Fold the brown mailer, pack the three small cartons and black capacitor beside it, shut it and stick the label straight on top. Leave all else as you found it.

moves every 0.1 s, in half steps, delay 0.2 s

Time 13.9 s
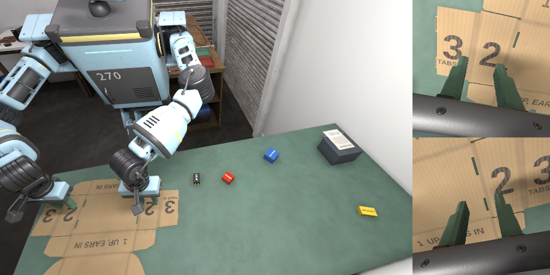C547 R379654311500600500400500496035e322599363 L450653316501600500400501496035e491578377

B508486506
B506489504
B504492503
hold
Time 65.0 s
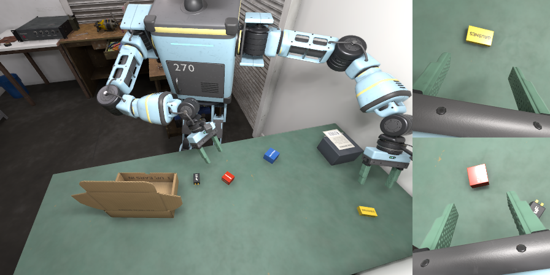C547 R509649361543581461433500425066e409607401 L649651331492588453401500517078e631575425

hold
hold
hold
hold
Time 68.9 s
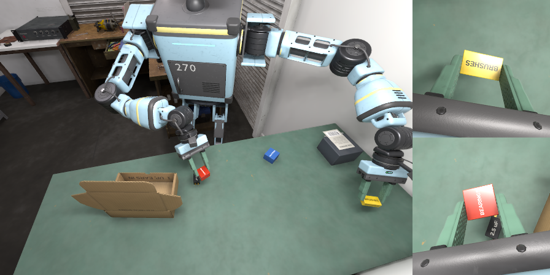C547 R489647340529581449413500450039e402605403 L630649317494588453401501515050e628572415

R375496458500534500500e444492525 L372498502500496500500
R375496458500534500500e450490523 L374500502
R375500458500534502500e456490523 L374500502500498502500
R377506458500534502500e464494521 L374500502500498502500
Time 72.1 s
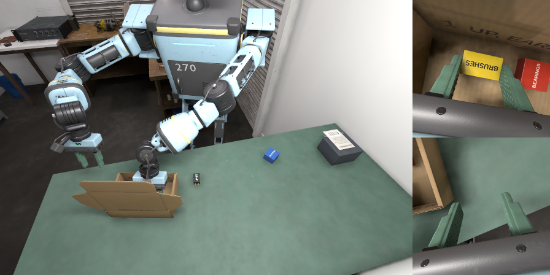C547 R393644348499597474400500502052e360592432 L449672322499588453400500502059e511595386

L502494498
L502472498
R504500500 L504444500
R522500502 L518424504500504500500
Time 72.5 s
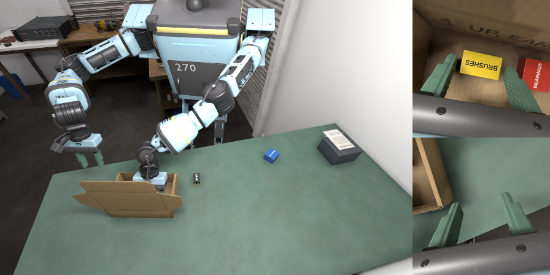C547 R393644348499597474400500502052e360592432 L449671322499588453400500502063e512594384

R544502505500502500500 L534414509502508500500e569428453
R570504507500504500500 L560430515504512498500e591430453
R594504509502506500500e529508462 L590460521506516496500e615446460
R612508512502506500500e539512453 L612486528506520496500e631464468
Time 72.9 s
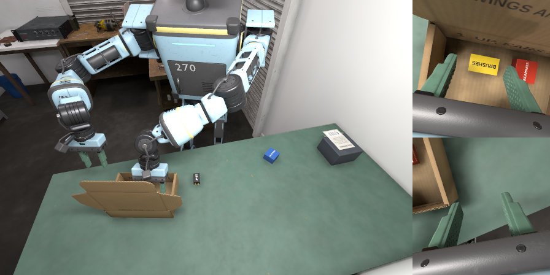C547 R399644349499597474400500503052e363593429 L454654323497588453400500506063e527580375

R622502508500506500500 L622492528506524498500e638468480
R628508514502508500500 L628502532508524496500e640476494
R628506514502508500500 L632502532508524496500e638478506
R628506512502508500500 L632502532508526496500e636480518
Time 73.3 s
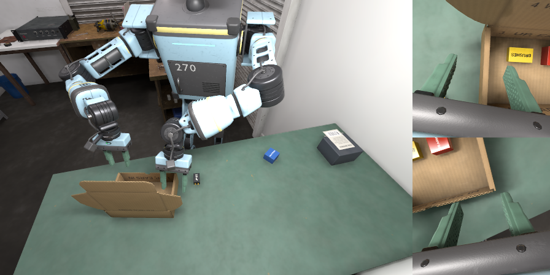C547 R424646351498597475400500508052e373596418 L478650329492590458402502522063e556572370

R630506512502506500500 L632504532508526494500e632482530
R630506512502506500500 L632504532506526494512e627484542
R626506514502508498500 L630502532506524496500e623486554
R628508514502508498500 L629504534508524496500e617490564
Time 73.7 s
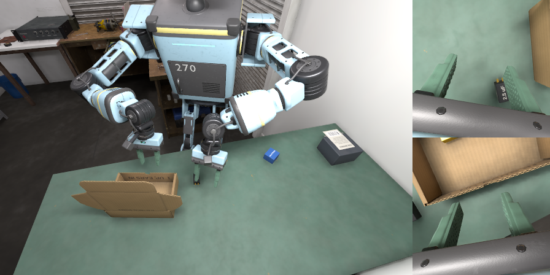C547 R452647353496597477401500513052e392600405 L507650335488592464408504540063e585568376

R628506514502506500500 L630502532508524496500e609492572
R628508514502506500500 L630504532506524494500e603498580
R628506512500508500500 L630502530506524494500e599506590
R620504512500506498500 L630500530506526496500e589522597
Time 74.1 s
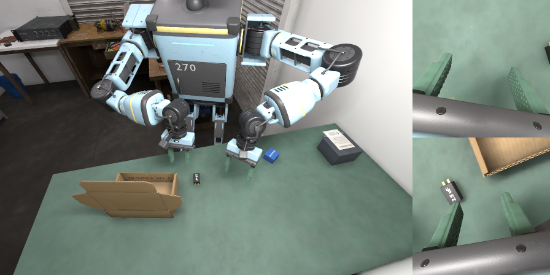C547 R480649356495598479402500519052e415602398 L535651342484594471417503556075e609567391

R594502509500504498500 L630502532506526496500e578522601
R560502505500504500500 L630500532506524494500e563514597
R526502502 L630500532506526494500
L628500530506526494500
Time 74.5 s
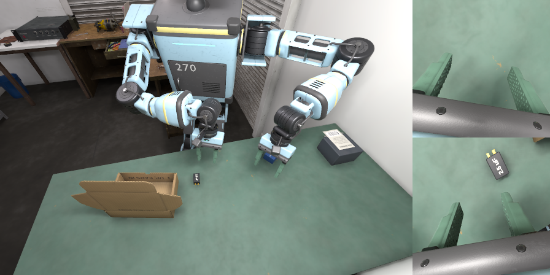C547 R503650358495598480403500524052e435602396 L563651349482596478429503571075e627571413

R498502500 L630502532508526494500
L620500530506524496500
L594502523504518496500
L562502515504512496500
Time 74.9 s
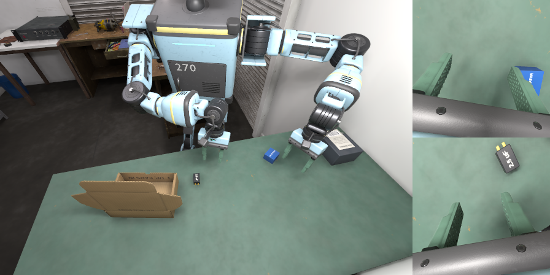C547 R505650358495598480403500524052e436602397 L591651356481597487444501583075e634574431

L528500506502506498500
hold
hold
hold
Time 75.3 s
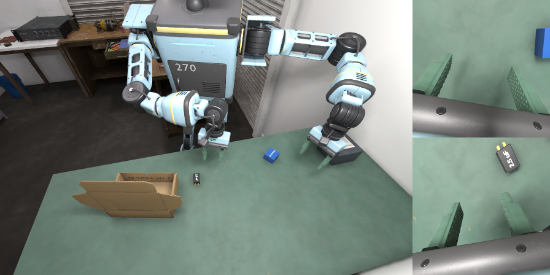C547 R505650358495598480403500524052e436602397 L602651359481598490450500587075e635575435

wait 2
B500498502
B501493506
B503487510
B504482514
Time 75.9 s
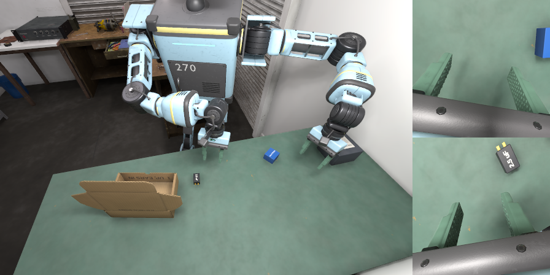C547 R505650358495598480403500524052e435602396 L602651359482598490450500586075e634575435

B505477519
B506473522
B506470525
B507467527
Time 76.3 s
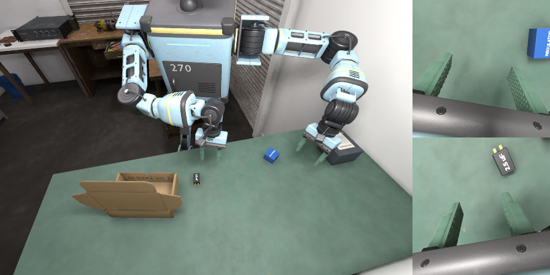C547 R502650358496598479402500519052e430602393 L599651364482598489446500584075e626575442

B508465529
B508464530
B508465530
B507466528
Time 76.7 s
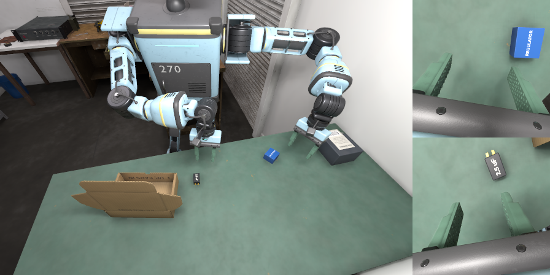C547 R496650359497598479401500511052e422602386 L592651372483598487439500579075e613575453

B507467527
B506470525
B506474522
B505479518
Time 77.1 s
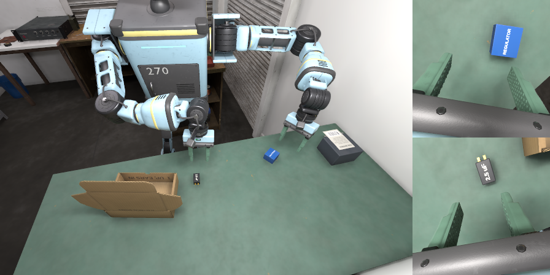C547 R491650359499598479400500502052e415602380 L586651380485598486432500574075e600575462

B504483514
B502488510
B501494505
hold
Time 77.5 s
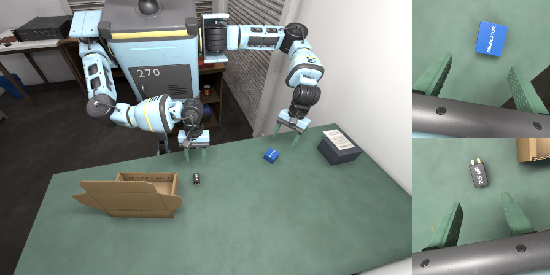C547 R488650358500598479400500497052e411602376 L581651384485598485429500570075e592575467

hold
R504534486500498500496 L486534492500498500497
R504568470 L468566482
R504586468500498500500 L466582479500498500500
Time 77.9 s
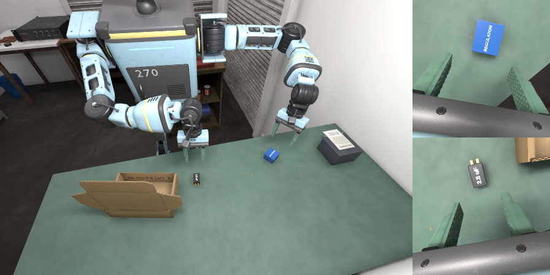C547 R488650358501598479400500496051e411603376 L581652385485598485428500569075e592575465

R506580472500498500500 L474580482
R504566482 L484568490
R500546488 L492548494
R500526496 L496524496
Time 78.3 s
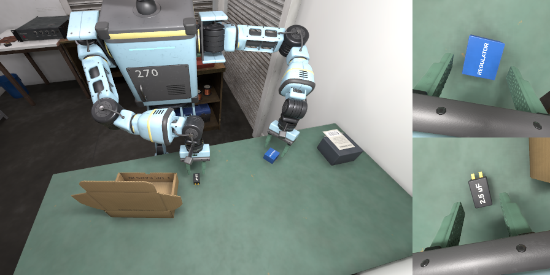C547 R489668351500598480400499495048e414609380 L574669381485598485427500569072e592576454

hold
L500500500
R500500500500500500483 L500500500500500500483
hold
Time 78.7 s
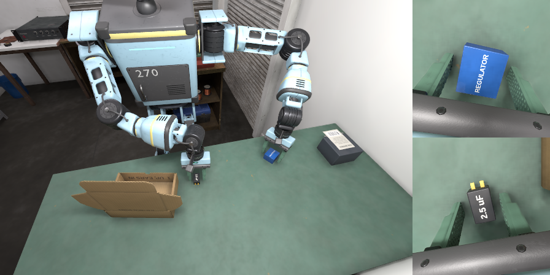C547 R489673350501598479400500495048e415610381 L573673380486598485427500569072e591577452

hold
hold
hold
hold
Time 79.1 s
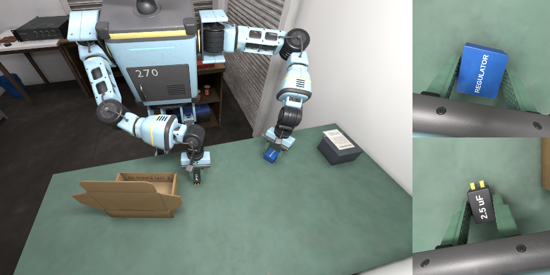C547 R489673350501598479400500495031e415610381 L573674380486598485427500569055e591577452

R500500500500500500497 L502500500500500500497
R500500500500500500496 L502500500500500500496
R500500500500500500497 L500500502500500500497
hold
L500500500500500500497
hold
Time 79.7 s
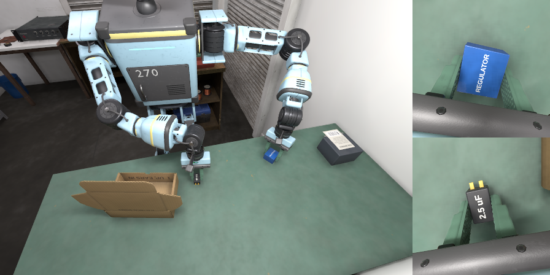C547 R489673350501598479400500495027e415610381 L574673380486598485427500569049e591577452

hold
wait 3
R500472500e494484488
R498442500e490472480
R488412496e480462474
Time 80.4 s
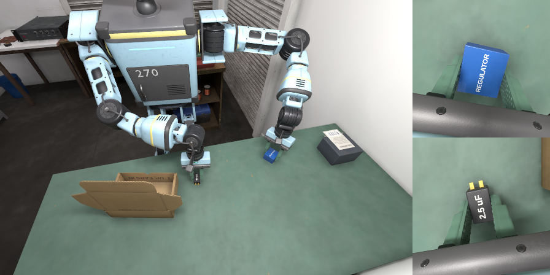C547 R489671350501598479400500495026e414609380 L574673380486598485427500569048e591577452

R472398492e466460469
R438416483500502500500e436470467
R404446477500504500500e408486469
R384474470502504500500e390496474
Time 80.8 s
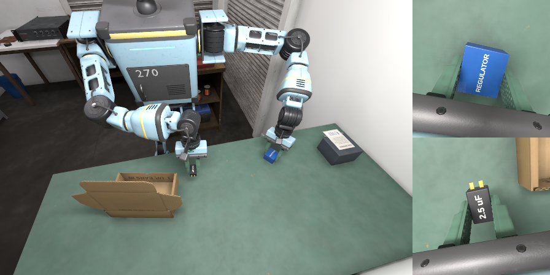C547 R482651349501598479400500495026e406601374 L574673380486598485427500569048e591577452

R378490468502504500500 L498496500
R378498468500504502500 L498474500
R376500468500504502500 L498444498
R378510470502506500500 L488412496500498500500
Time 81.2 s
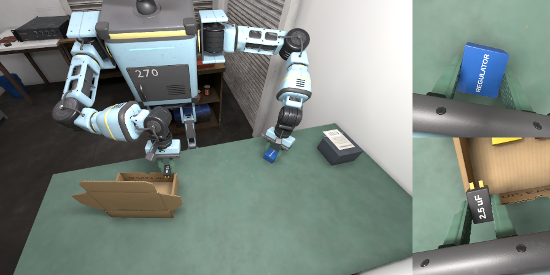C547 R457647342500598479400500498026e382601371 L573671380486598485427500569048e591576453

R386528474e402504518 L472396490500494500500
R416564481500502500500e430516523 L438414477500488500500
R452596487500502502500e466534523 L405446465502484500500
R478594494500502502500e492536518 L387476456502482502500
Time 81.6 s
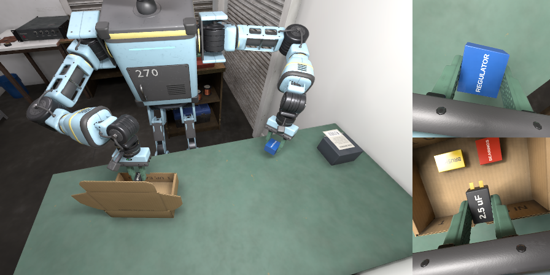C547 R433654337500598479400501501026e361603375 L566652378487598484424500565048e592574457

R494570498 L381490454500480502500
R500542500 L379496456500480500500
R500524502500500500513 L379498458500480500500
R500512500 L379498456500478502500e456490389
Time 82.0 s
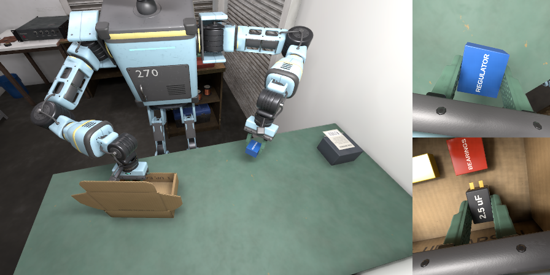C547 R431670336499598479400500502026e361610378 L541649368489598483416500554048e589572439

R500500500 L379500456500478502500e446490389
R500474500 L381498454498478502500e434494391
R498448500 L381500458500480502500e426500397
R492416496500494498500 L381496456500480500500e416502401
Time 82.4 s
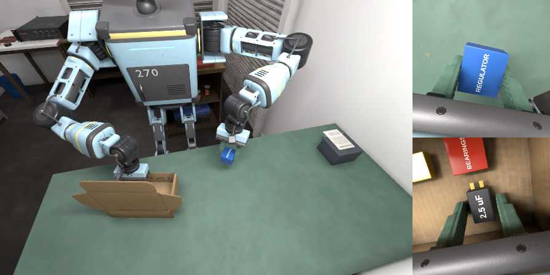C547 R431669336499598480400500502039e360609378 L515649359492598481408500539048e577570415

R480400490500484498500 L381498456500480500500e407506409
R452402479498466498500 L379498456500478502500e401506416
R430424473498450498500 L381500458500478502500e395508426
R417440467498442498500 L379498456498480500500e389510436
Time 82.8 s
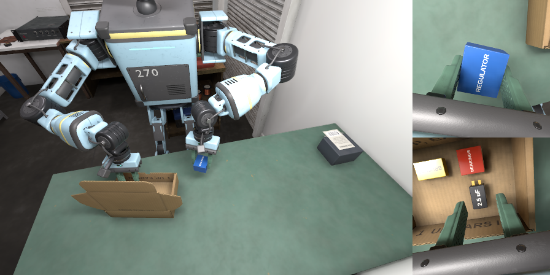C547 R425650334503598479401501488039e353600376 L489648349495598480403500524048e556571394

R415446465496440496497 L379496454498480500500e383510446
R415456467498438496500 L383510458500480500500e379518456
R415458465498438496497 L389526460500482502500e380528468
R419454463496438496500 L418562469498488502500e404546483
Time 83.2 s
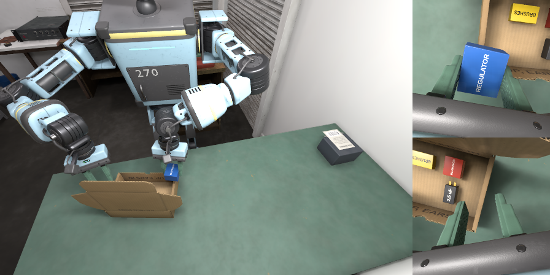C547 R407638327515597481416502446036e337591382 L462649340498598480400500509048e531574382

R429454465496436498497 L452594481498492500500e432562495
R452458467496436498500 L482594492e460558501
R479454466496436498500 L498572496e480542506
R520456468496438498500 L504546498e494526504
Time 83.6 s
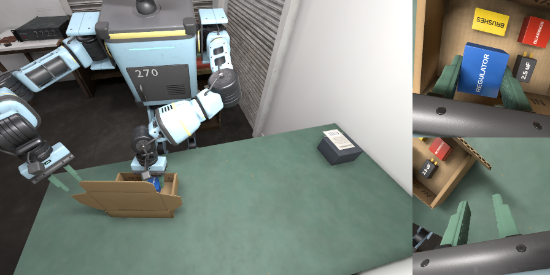C547 R392628319525596488449502414031e330586386 L449665336500598480400500502048e514585380

R550456469496440498500 L502528500500500500513
R556468477498452498500 L502512500500500500500
R546474483498466498500 L502496500
R524488492498480500500 L502474502
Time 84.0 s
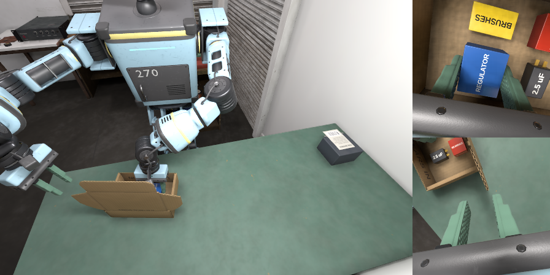C547 R399619313530595497490501401031e341582377 L450672335500598479400500502061e512589381

R508496498 L502448500
R500500500500500500500 L508418496500506500500
L522400492500516502500e542438499
L548404481498534502500e564438505
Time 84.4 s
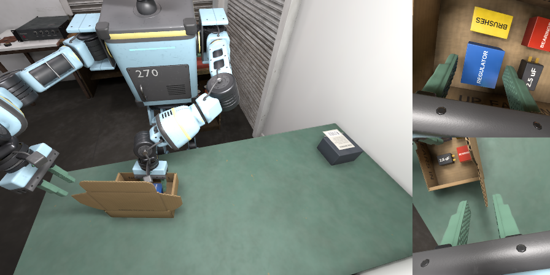C547 R403617312531595500499500400031e345581375 L450662335499598479400500504061e516583380

L570422473498550502500
L582442469498558502500
L587448465496562502497
L587454467496562502500
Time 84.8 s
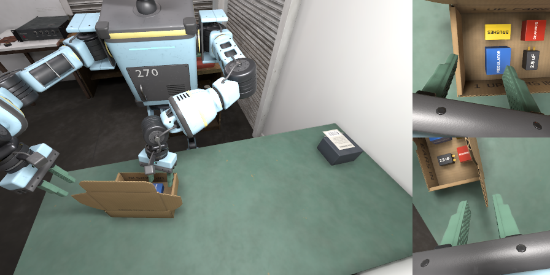C547 R403618312531595500498500400031e345581375 L464644330490597479407498536061e532573383

L587456467498562502497
L581458467498562502500
L571458467496562502497e528492512
L549456467496564502500e504490502
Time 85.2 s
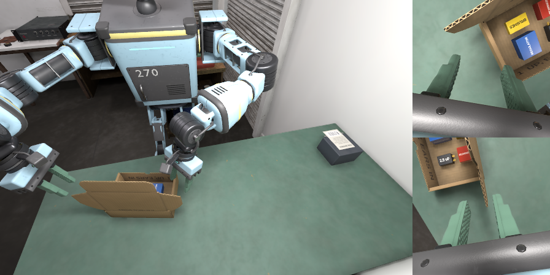C547 R403617312531595500498500400031e345581375 L482634323479597484433497574055e545572388

L520454468496564502497e478494490
L480454470496564502500e446492477
L448460471496560502497e422492469
L442466477498548502500e420492471
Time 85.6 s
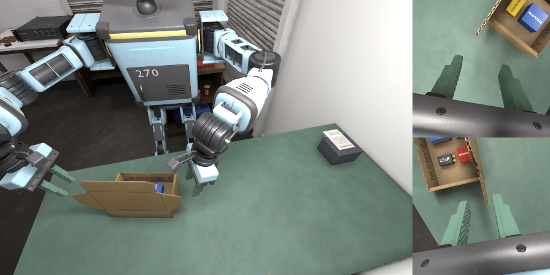C547 R403617312531595499498500400031e345581375 L487624316471596494475498597049e541570386

L454476483498536502497e432492479
L474486492498520500500
L492496498498506500497
hold
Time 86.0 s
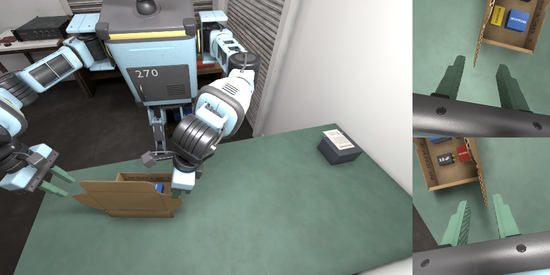C547 R403617312531595499498500400031e345581375 L477618312469595501503500600039e527569381

L502500500500498500497
hold
L500500500500500500497
hold
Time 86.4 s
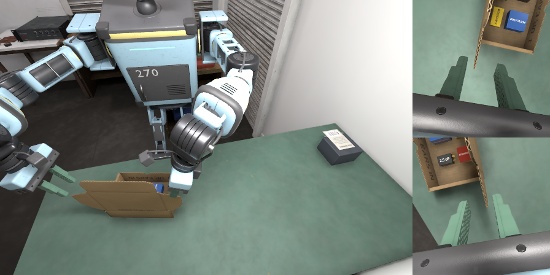C547 R403618312531595500498500400031e345581375 L477618312469595501502500600037e527569382

R502504500 L500504500500500500496
R508522500 L492524500
R514544500 L486544500
R516556498 L482556500
